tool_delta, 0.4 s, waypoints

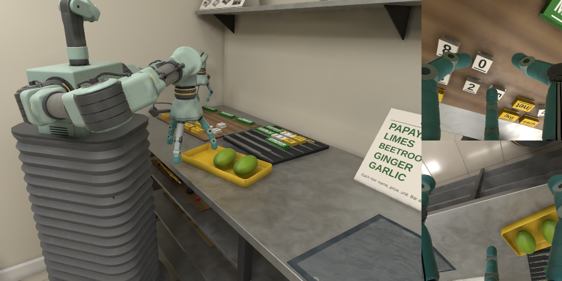R -70 336 818, 0 100 0, 27 0 96, 142, tips 0 -82 147, 71 41 147, -71 41 147. L -58 415 1770, 0 100 1, 100 0 3, 59, tips 0 37 147, 33 -19 146, -33 -19 147. Base. Camera 523, 0 36 93, 100 0 0

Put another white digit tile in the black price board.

R501500500 L540427520500500576487t500495500i496502500m506502500 B500500500
